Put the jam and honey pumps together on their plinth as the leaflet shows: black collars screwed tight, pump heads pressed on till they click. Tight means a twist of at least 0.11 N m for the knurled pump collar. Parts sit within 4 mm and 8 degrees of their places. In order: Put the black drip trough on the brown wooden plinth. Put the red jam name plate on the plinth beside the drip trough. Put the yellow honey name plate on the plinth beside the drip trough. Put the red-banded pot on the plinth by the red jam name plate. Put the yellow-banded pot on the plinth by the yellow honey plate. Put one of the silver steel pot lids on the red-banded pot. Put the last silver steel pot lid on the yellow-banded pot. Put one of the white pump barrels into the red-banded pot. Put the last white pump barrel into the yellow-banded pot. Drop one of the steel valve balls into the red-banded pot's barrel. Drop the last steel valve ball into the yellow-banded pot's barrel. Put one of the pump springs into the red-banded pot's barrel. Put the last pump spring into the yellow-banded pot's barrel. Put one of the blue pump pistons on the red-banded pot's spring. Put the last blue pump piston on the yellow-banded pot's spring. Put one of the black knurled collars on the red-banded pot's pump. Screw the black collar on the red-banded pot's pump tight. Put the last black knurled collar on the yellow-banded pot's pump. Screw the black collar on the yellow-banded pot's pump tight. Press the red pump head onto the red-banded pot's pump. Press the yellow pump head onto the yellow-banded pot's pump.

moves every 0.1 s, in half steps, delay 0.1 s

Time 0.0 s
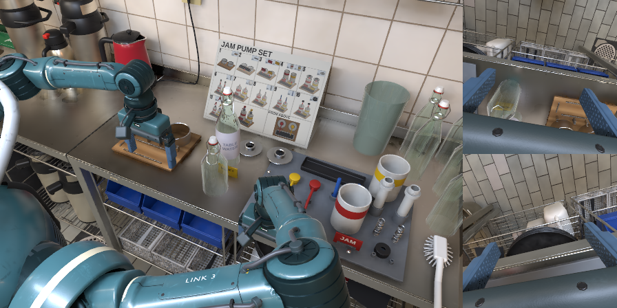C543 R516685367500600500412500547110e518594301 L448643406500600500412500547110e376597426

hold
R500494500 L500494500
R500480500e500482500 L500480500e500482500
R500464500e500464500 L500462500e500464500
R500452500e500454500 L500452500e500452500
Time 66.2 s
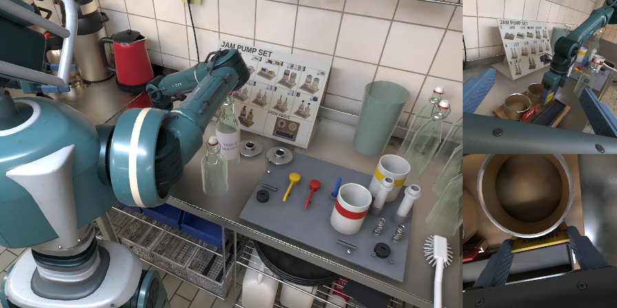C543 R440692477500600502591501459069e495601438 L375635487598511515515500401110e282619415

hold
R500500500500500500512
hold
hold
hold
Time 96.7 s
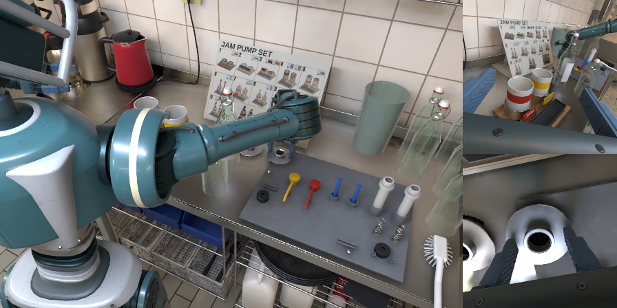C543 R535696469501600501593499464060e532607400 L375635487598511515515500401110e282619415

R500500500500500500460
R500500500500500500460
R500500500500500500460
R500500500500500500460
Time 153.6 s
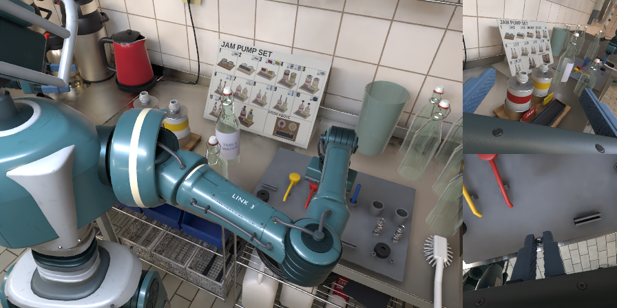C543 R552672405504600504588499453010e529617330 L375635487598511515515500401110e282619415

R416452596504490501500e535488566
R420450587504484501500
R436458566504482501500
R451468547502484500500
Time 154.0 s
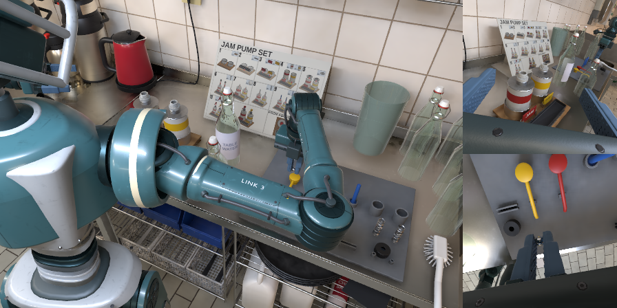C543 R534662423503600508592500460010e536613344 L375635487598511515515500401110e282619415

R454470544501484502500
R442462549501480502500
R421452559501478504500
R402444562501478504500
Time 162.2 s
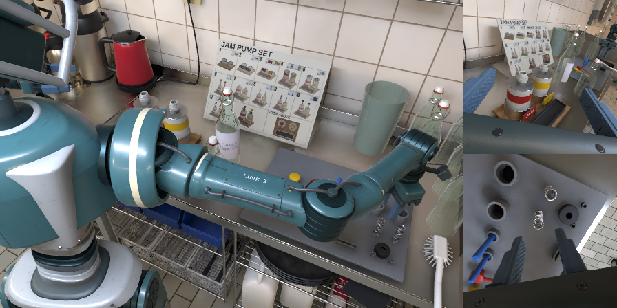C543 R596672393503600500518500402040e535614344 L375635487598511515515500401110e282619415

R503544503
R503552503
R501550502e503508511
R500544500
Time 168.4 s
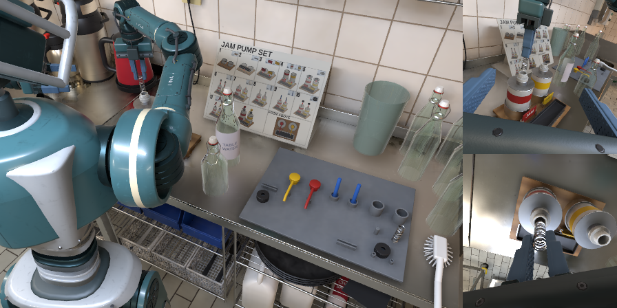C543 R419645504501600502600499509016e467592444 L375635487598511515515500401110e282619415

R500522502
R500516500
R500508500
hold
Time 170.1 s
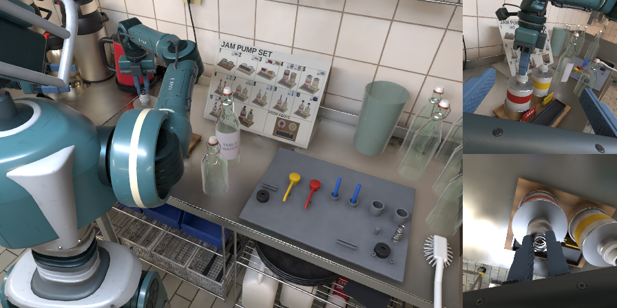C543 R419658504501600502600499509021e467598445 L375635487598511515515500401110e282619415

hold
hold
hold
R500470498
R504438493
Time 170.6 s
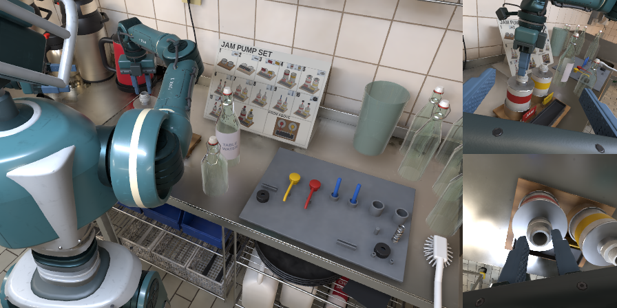C543 R419658504501600502600499509030e468597445 L375635487598511515515500401110e282619415

R520416476500504500500
R538414454498510501500
R563430429497516503500
R580452411497520503500
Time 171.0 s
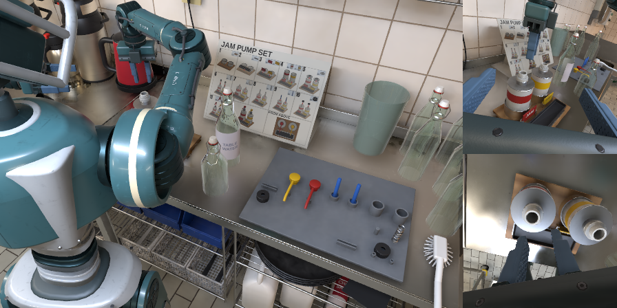C543 R425641498501600502600499504030e481587441 L375635487598510515515500401110e282619415

R589468401497522505500
R591472399497522505500
R594480404497520503500
R600488407500520502500
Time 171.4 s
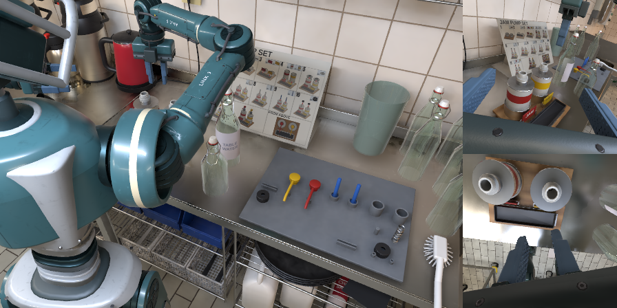C543 R444634478497600502599503489030e507583427 L375635487598510515515500401110e282619415

R604496413504520501500
R609502418506518501503
R607510426506516500500e586526388
R600516437506514500500e568530393
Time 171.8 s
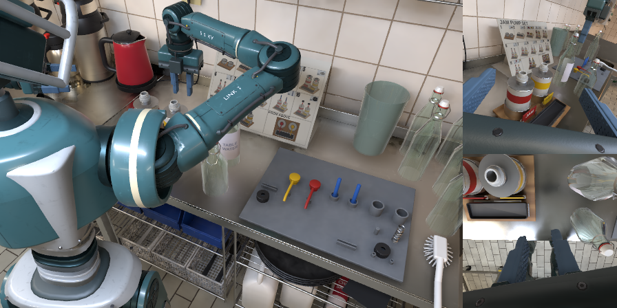C543 R466633461496600506597505476033e528588405 L375635487598510515515500401110e282619415

R576516453504510499500
R558514467504506499500
R564516467505506497500
R585522457507508496500
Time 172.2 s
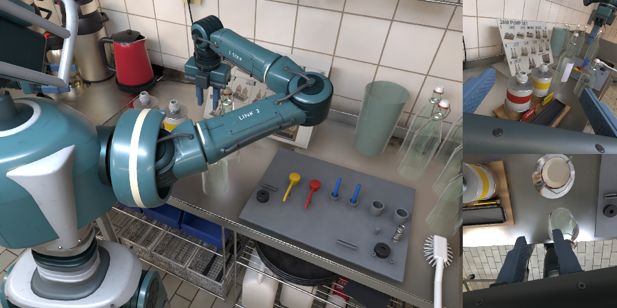C543 R482636452497599511595506470033e536594388 L375635487598511515515500401110e282619415

R604528448509508496503
R614532442509506496500
R618536439508506494500
R618538441506504493500
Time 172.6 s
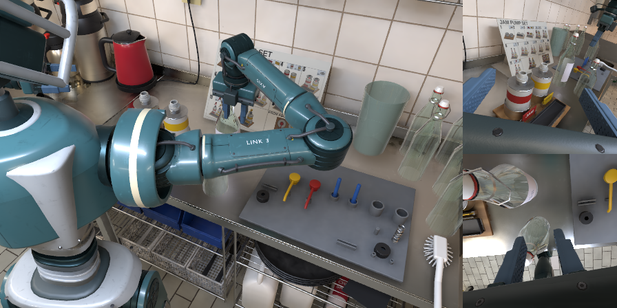C543 R504642441501598518594506465036e540606363 L375635487598511515515500401110e282619415

R615538444506502493500e481554396
R608536447504500493500e477550410
R583528459501498494500
R564522469501498494503
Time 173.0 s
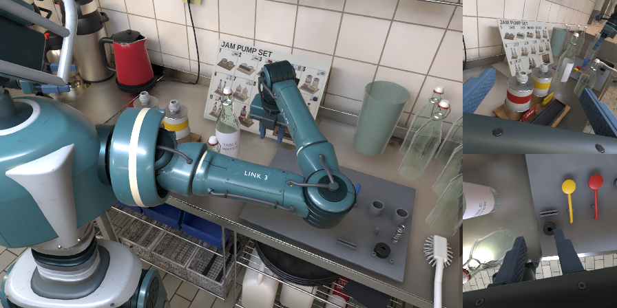C543 R527649430506598521593502464036e535616344 L375635487598511515515500401110e282619415

R563520472501500494500
R575526463501500494500e481518460
R594530454501502494500e478522457
R611534445501506494500e477520459
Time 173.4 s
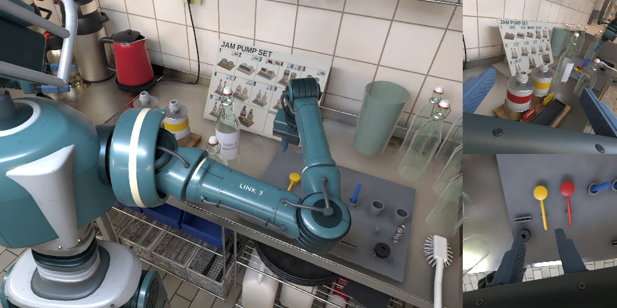C543 R542654423509597522594499465039e531619336 L375635487598511515515500401110e282619415

R618536439501510496500e481514468
R617536437501514496500e484510473
R616532434501520496500e491504485
R616528434499526498500e497500495
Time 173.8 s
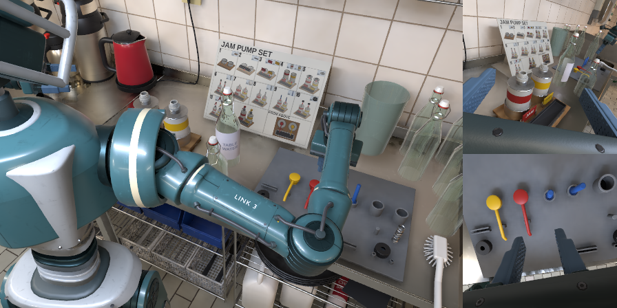C543 R567661411513597522590497457039e528622330 L375635487598511515515500401110e282619415

R616526434498532500500e504498507
R614524434500534502500e510496517
R606524438500530502500e515492524
R597524444500526502500e517490531
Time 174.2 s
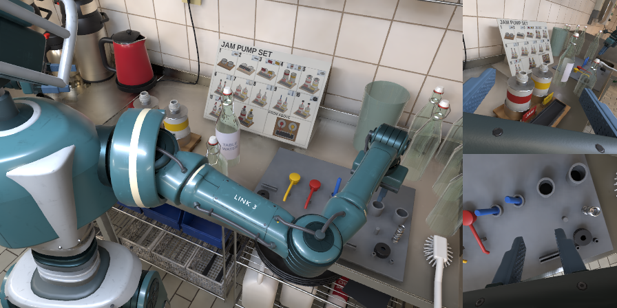C543 R591666397516597518579498439039e530621333 L375635487598511515515500401110e282619415

R580524454500520500500e517490531
R562522466500514500500e513494530
R535512484
R513504497
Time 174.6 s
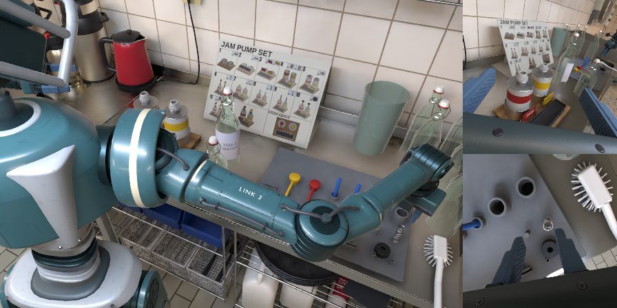C543 R607671388517597515571499429039e533619339 L375635487598511515515500401110e282619415

hold
hold
hold
R500522502
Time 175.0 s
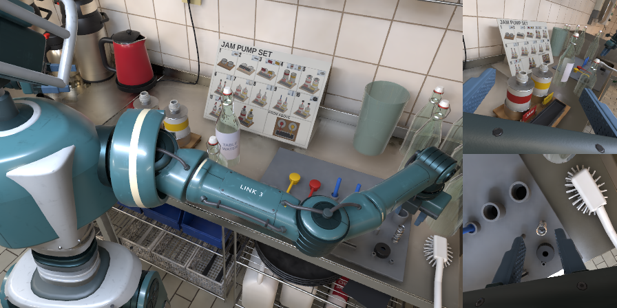C543 R607671388517597515571498429039e533619339 L375635487598511515515500401110e282619415

R501546502500502498500
R501554502
R501548502
R500542502
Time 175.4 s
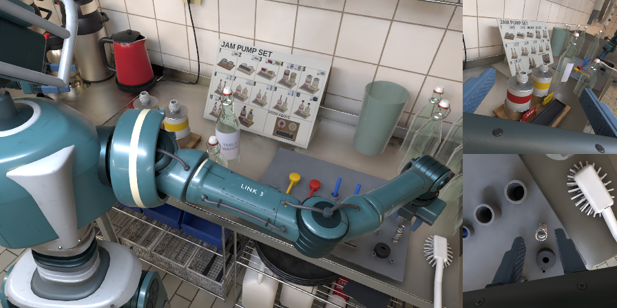C543 R608680388518597515570498429039e533621340 L375635487598511515515500401110e282619415

R500536500
R500522498
R500506500
hold
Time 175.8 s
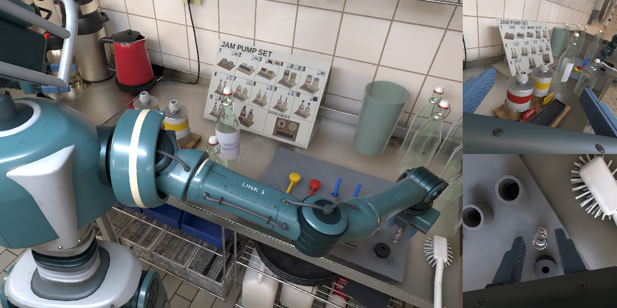C543 R608686388518597515570498429039e533622341 L375635487598511515515500401110e282619415

R498500500498500500461
hold
R500500500
hold
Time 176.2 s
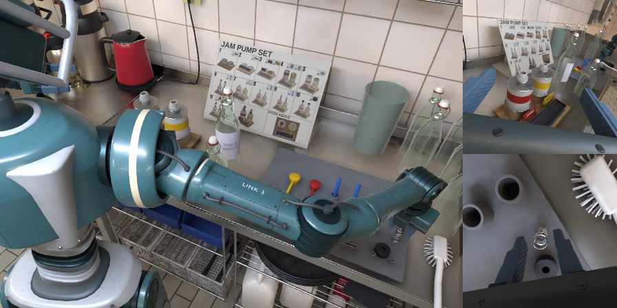C543 R608686388518597515570498429026e533621341 L375635487598511515515500401110e282619415

hold
hold
hold
hold
R500468500e499500496
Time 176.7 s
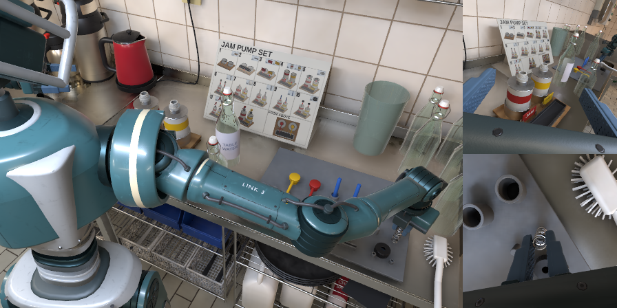C543 R608686388518597515570498429016e533621341 L375635487598511515515500401110e282619415

R499434504e498492491
R488408516501492502500e497484489
R475402533503482503500e501484494
R451416564503466503500e500490498
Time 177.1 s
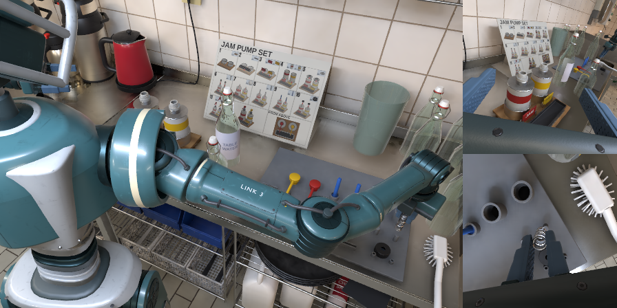C543 R605669391517597517574499433016e533619339 L375635487598510515515500401110e282619415

R428436591505454503500e504496507
R414452606505452503500
R411460610505456505500
R409466609503462505500
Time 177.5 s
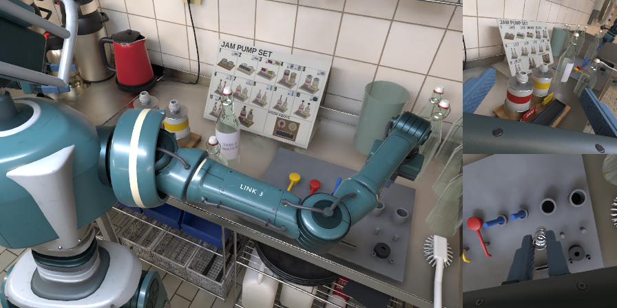C543 R588658411509597523592501460016e534617341 L375635487598511515515500401110e282619415

R409470609501468502500
R409474607501474502500e514484543
R415476602501478502500e515484553
R432482580500484500500
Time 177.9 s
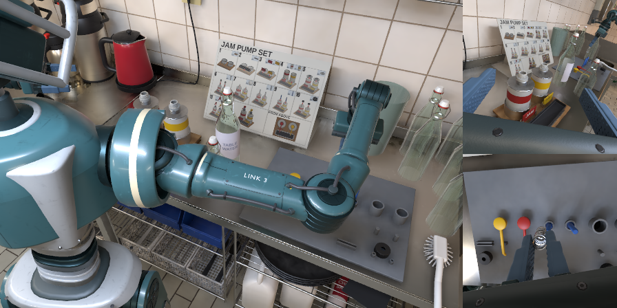C543 R569652433503597525598503479016e537613350 L375635487598511515515500401110e282619415

R448488559500490500500
R449490557500492500500
R441486570500490500500
R425482586500488500500
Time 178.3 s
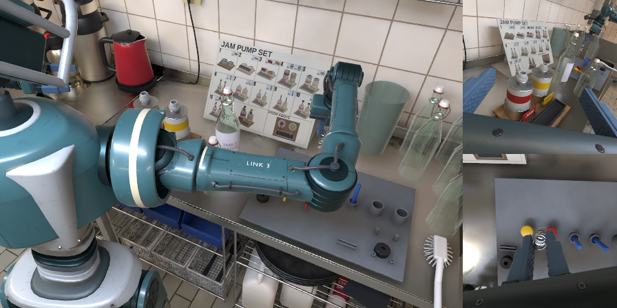C543 R557650446501597525599503486016e539609359 L375635487598511515515500401110e282619415

R412478595500488500500
R403476599500490500500
R401476597500494500500
R401476589498498501500
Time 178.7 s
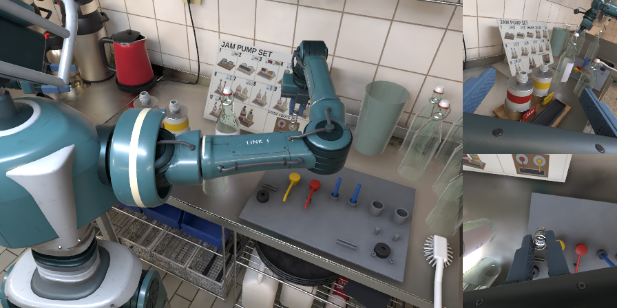C543 R537645466499597524600502493016e539601377 L375635487598511515515500401110e282619415

R408476578
R428482556498502500500e482472565
R445486540500504500500e484478546
R439486538500504502500e480476547
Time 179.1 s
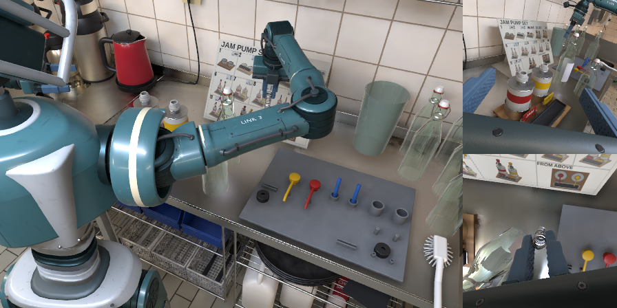C543 R520642479499597523600503492016e535595391 L375635487598511515515500401110e282619415

R417486545498504501500
R391484549
R373488545499500498500
R366494534499498498500
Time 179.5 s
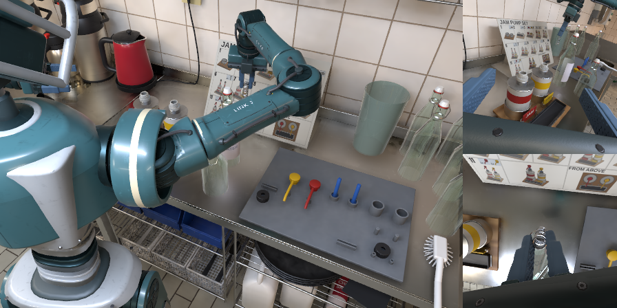C543 R499639488499598521599503490016e528590405 L375635487598511515515500401110e282619415

R362498525501494496500
R362504515503492497500e448478561
R364508507503490497500e444478558
R371510505500490498500e438482559
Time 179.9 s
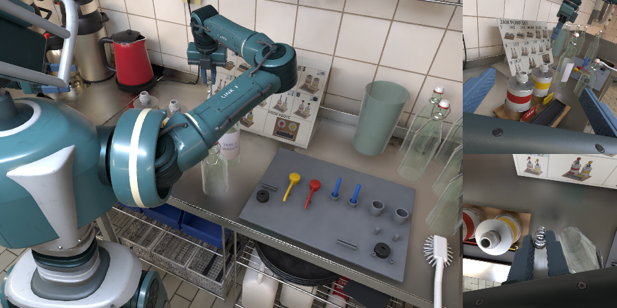C543 R470640491501597523600500495016e517586419 L375635487598511515515500401110e282619415

R381514505500492498500
R402518506500494498500
R425518504
R458512502502498500500
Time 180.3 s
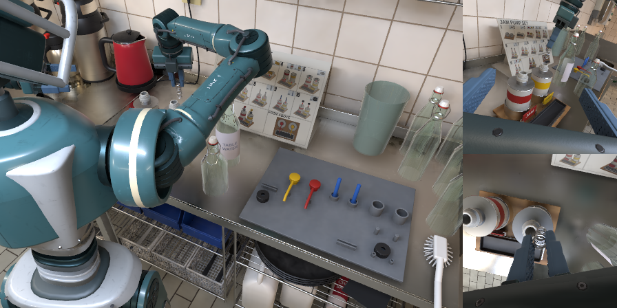C543 R448643492501597523600499500016e505584429 L375635487598511515515500401110e282619415

hold
R500500500
hold
hold
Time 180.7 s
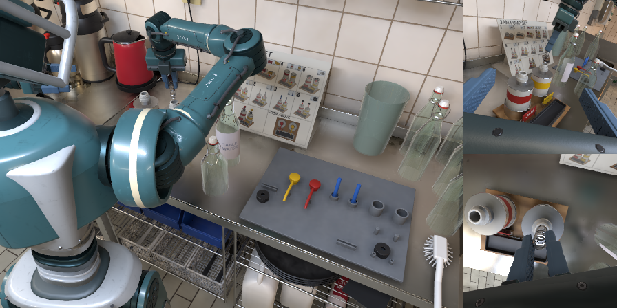C543 R446644492501597524600499501016e504585429 L375635487598511515515500401110e282619415

R500508500
R502516499499500498500
R502520499
R500516500
R500510500
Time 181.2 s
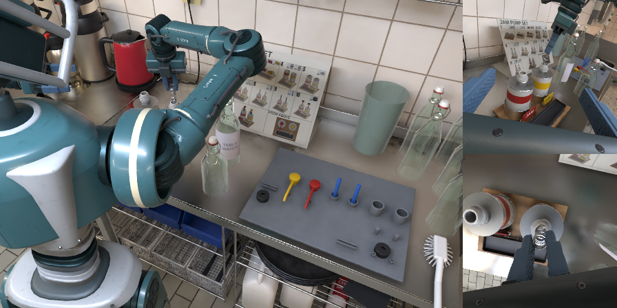C543 R447647491502597523600498501016e504586430 L375635487598511515515500401110e282619415

hold
hold
hold
R500518500
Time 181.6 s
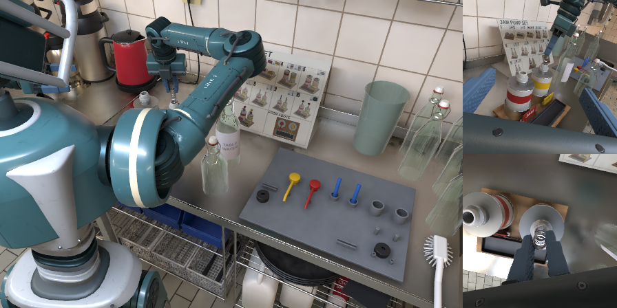C543 R447648491502597523600498501016e504586430 L375635487598511515515500401110e282619415

R500538500
R502548500
R502544500
R502528500
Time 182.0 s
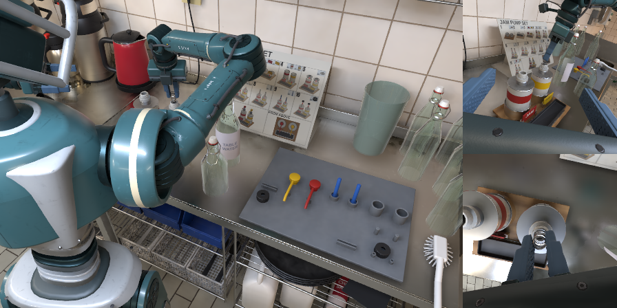C543 R447655491501597523600499501016e504590431 L375635487598511515515500401110e282619415

R500510500
hold
hold
R500500500500500500514
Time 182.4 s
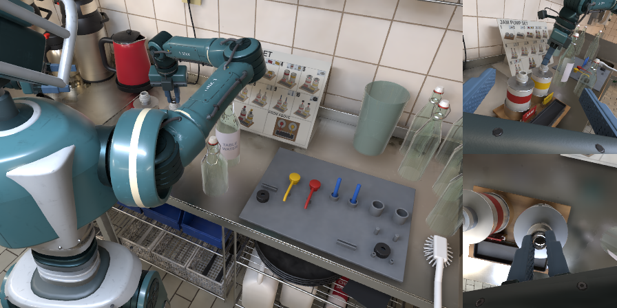C543 R447657491501597523600499501016e504591431 L375635487598511515515500401110e282619415

hold
hold
hold
hold
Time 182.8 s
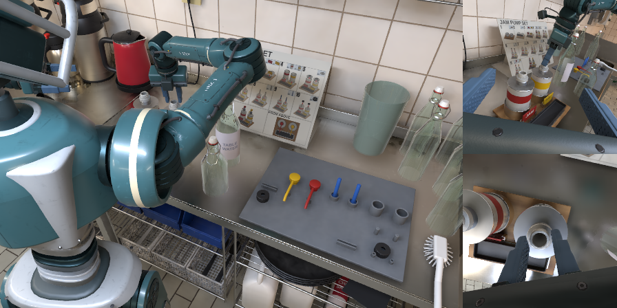C543 R447657491501597523600499501030e504591431 L375635487598511515515500401110e282619415

hold
R502468500
R510436500
R544420499498504501500
R580428495495508503500e541474461
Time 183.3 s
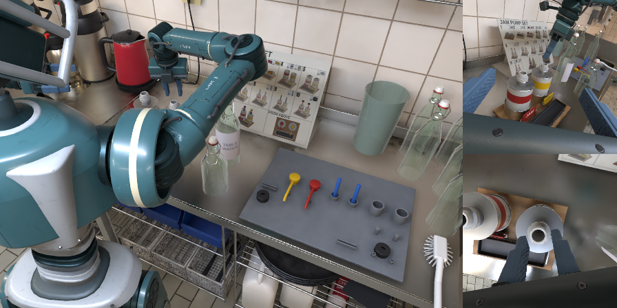C543 R448649491501597523600498501030e505588430 L375635487598510515515500401110e282619415

R614448496493512502500e554484450
R631468494493514502500e557498446
R639484488493522502500e557508444
R639492479491530502500e551510445
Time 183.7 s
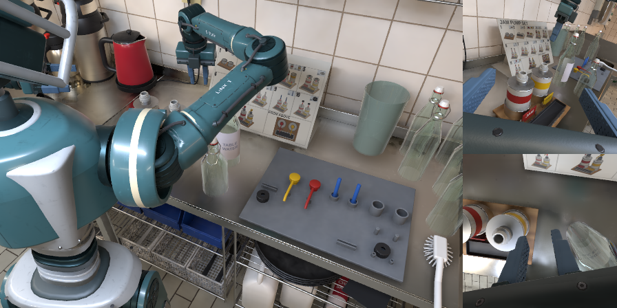C543 R477639490502598518599500488030e518586417 L375635487598511515515500401110e282619415

R629500472492538500500
R613508469494542499500
R585510472495536497500
R564510475497530497503
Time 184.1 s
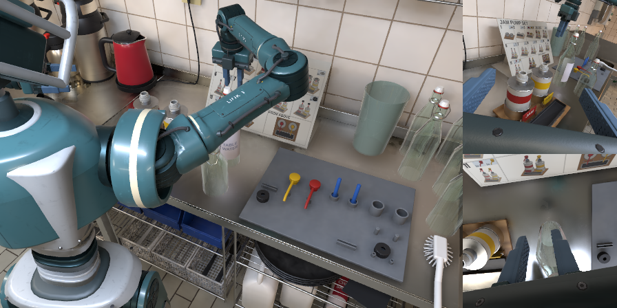C543 R501640485506599512592499462030e526588408 L375635487598511515515500401110e282619415

R570514466497532497500
R591522449494534499500
R604530431494528500500
R603534425498520501500
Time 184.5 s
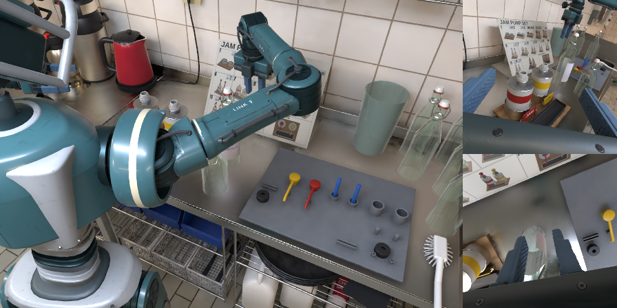C543 R519644475509599508582497442033e533592397 L375635487598511515515500401110e282619415

R581530432498508501500e529522425
R562524443498500501500
R550520451500496502500
R553524445500494502500
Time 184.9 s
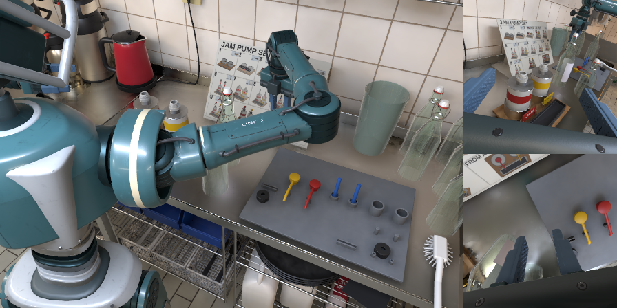C543 R534649463508599506580498440033e538598383 L375635487598510515515500401110e282619415

R569530429499492504500
R584538414497494503500
R586540412497496503500
R578538421497498503500
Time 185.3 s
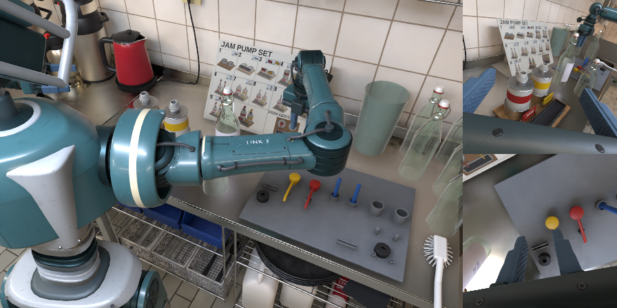C543 R550656446505600505582499443033e540605368 L375635487598511515515500401110e282619415

R561528439497500503500
R547522454496502501500
R552526449496502501500
R566536436496502501500
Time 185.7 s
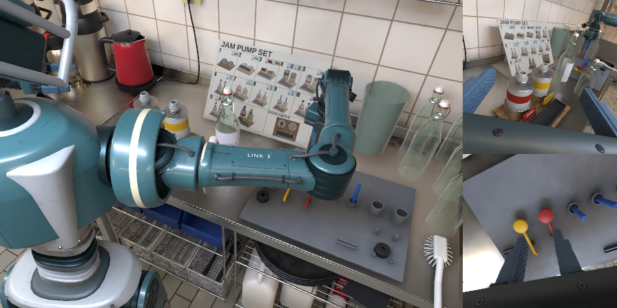C543 R562662435504600502582498443033e539609360 L375635487598510515515500401110e282619415

R566538436498504501500
R553532452
R529518474498500500500
hold
